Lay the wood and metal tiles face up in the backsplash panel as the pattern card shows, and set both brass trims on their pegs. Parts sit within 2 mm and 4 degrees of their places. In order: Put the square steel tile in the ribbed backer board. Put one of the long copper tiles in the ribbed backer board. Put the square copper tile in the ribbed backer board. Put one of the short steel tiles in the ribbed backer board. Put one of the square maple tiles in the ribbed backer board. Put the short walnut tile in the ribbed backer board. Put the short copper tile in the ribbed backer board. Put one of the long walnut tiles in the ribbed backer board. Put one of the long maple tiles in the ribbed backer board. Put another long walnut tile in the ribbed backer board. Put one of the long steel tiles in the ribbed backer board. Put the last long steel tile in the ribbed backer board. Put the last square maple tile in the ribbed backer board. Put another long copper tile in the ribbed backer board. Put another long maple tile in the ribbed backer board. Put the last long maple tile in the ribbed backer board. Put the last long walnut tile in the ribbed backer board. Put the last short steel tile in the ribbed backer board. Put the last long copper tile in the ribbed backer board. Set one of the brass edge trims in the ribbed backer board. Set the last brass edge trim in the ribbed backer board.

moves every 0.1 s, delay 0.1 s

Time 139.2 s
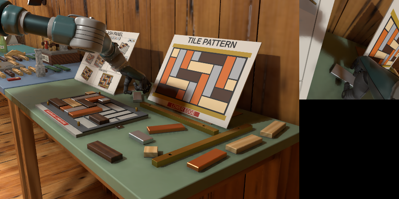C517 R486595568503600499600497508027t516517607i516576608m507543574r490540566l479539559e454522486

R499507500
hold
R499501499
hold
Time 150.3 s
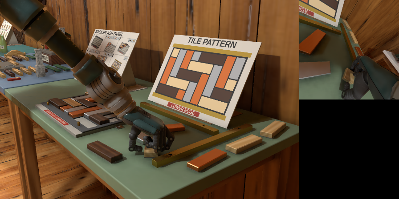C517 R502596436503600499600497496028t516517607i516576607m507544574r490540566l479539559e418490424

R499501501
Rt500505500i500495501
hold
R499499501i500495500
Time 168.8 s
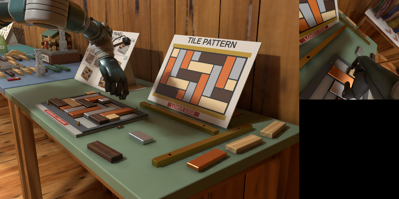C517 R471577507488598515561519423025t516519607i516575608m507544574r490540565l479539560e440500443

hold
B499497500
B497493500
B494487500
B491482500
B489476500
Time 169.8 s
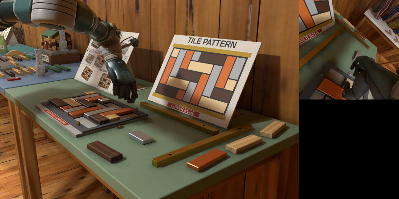C517 R481577494488598515561519423025t516519607i516575608m507544574r490540565l479539560e451500428

B480457499
B479453500
B479451500
B478450500
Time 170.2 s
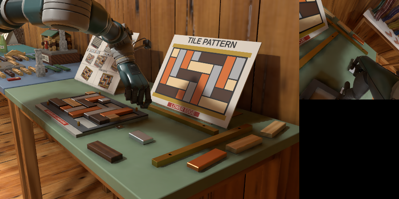C517 R493577478488598515561519423025t516519607i516575608m507544574r490540565l479539560e464500412

B477449500
B476449500
B477449500
B477449499
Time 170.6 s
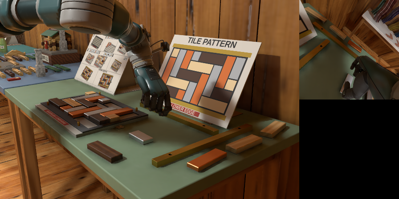C517 R508577460488598515561519423025t516519607i516575608m507544574r490540565l479539560e477500394

B478450500
B478452500
B480455500
B481457500
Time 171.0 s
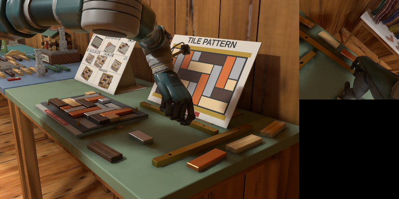C517 R521577443488598515561519423025t516519607i516575608m507544574r490540565l479539560e491500377

B483461500
B484464500
B486469500
B488473500
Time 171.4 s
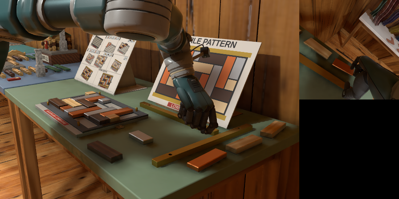C517 R532577429488598515561519423025t516519607i516575608m507544574r490540565l479539560e501500364

B490479500
B493483500
B495489500
B497494500
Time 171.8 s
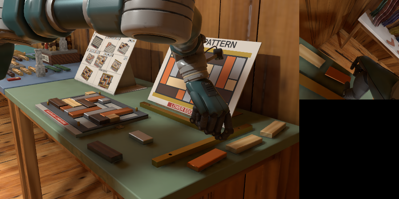C517 R537577422488598515561519423025t516519607i516575608m507544574r490540565l479539560e506500358

hold
hold
hold
hold
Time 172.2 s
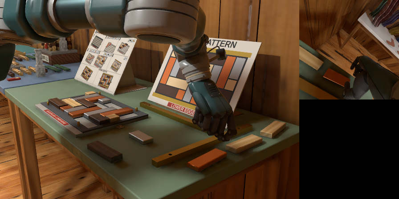C517 R538577421488598515561519423025t516519607i516575608m507544574r490540565l479539560e506500357

hold
hold
hold
R505500506t500498500i500501500
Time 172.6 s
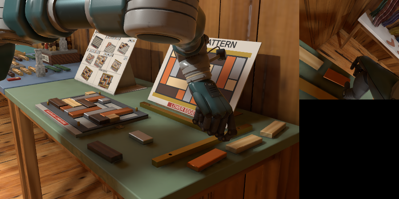C517 R538577421488598515561519423025t516519607i516575608m507544574r490540565l479539560e506500357

R513501512
R521502520498500498500
R526503526495500496500
R531504531494500495500
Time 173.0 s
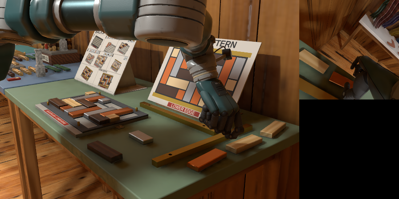C517 R546578428490599512561516423027t516518607i516576608m507544574r490540565l479539560e512504365

R533504532493500495500
R534505532493500495500
R533508531494500494500
R528512527495500494500
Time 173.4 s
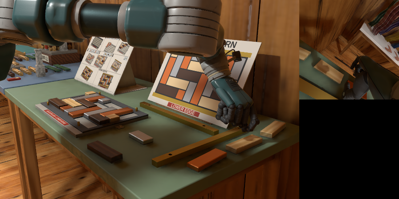C517 R560581441496600503562504422027t516517607i516576608m507544574r490540565l479539560e519510383

R521515520495500495500
R513515512496500496500
R506513506
R501509501
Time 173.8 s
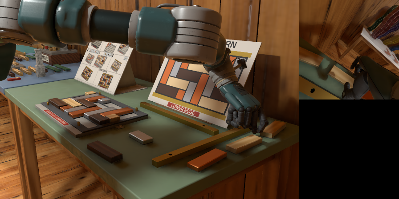C517 R567587447501600497562497422027t516517607i516576608m507544574r490540565l479539560e521515394

R500505500500500499500
hold
hold
hold
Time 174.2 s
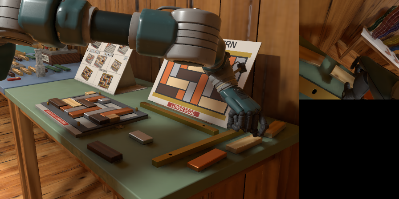C517 R567589447502600497562497422027t516517607i516576608m507544574r490540565l479539560e521516395

hold
hold
hold
R498498499
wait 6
R499501499
R499503497e501497502
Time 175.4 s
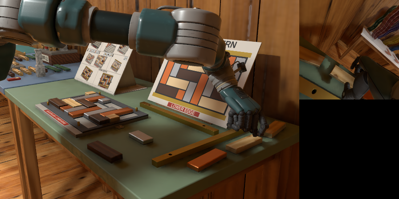C517 R567588447502600497562497422027t516517607i516576608m507544574r490540565l479539560e521516394

R499507496e501499503
R500509496
R499512497500501500500
R499512498
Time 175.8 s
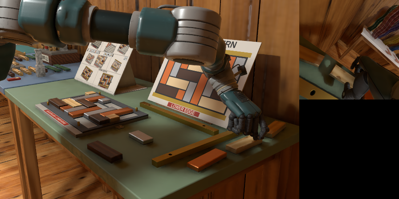C517 R567592446502600497562497422027t516517607i516576608m507544574r490540565l479539560e521516395

R499511499
R499508500
R499504500
R498502499
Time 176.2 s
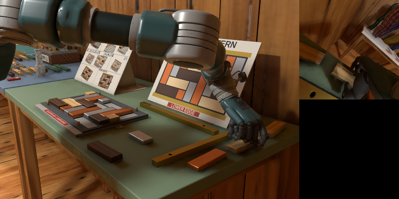C517 R567596446501600497561497421027t516517607i516576608m507544574r490540565l479539560e521517396

hold
hold
hold
R499499500t501506499i500495500
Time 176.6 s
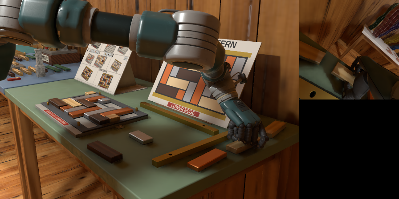C517 R567597446502600497561497421027t516517607i516576608m507544574r490540565l479539560e521517396

hold
Ri501495500
Ri501495500
Rt500498500i500498499
Rt500502499i501495498m500500499r500501499l500500498
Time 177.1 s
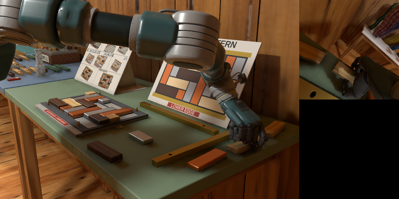C517 R567597446502600497561497421020t517522606i517570608m507544574r490540565l479539560e521517396

Rt500507498i501493496m500500497r500500497
Rt500509498i501492497l501500497
Rt501509498i502490497m500500497r500500497
Rt501510497m500500497r500500497l501501498
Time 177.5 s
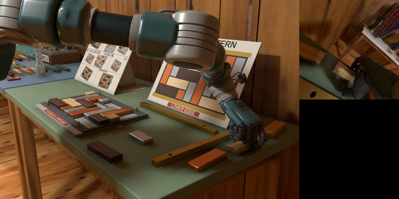C517 R567597446502600497561497421019t516522606i517569607m507544571r490540563l479539557e521517396

Rm500500497r500500497l501500498
Rm500500497r500500497l500500498
hold
R499494500t501510497i501489496m500500497r500501497l500500498
R499484500
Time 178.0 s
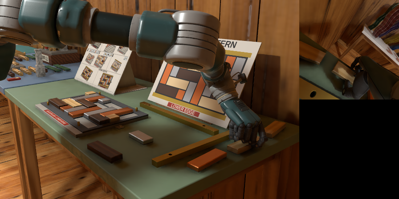C517 R567597446501600497561497421018t517523607i518569608m507544567r490540559l479540554e521517396

R496472501501497500500
R492462504501492501500m500501498r499501499l500501499
R483460510501487501500
R472465520502485501500
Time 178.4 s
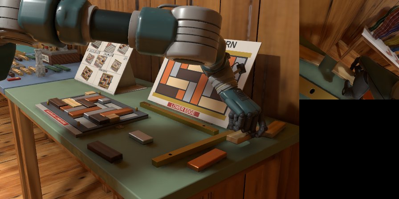C517 R566585447501600498567498425019t517523607i517569608m507544564r490541557l479540552e521513390

R463476527502484502500r500501499l500501499
R458487531502484502500
R456496533501484503500
R455499533501484503500e503500515
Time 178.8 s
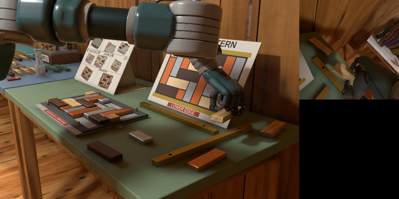C517 R551576458499600501582501442019t517523607i517569608m507545563r490542556l478541551e521512392

R455499533501484503500
R455499533501484502500
R454500533501484503500
R455500533501484503500
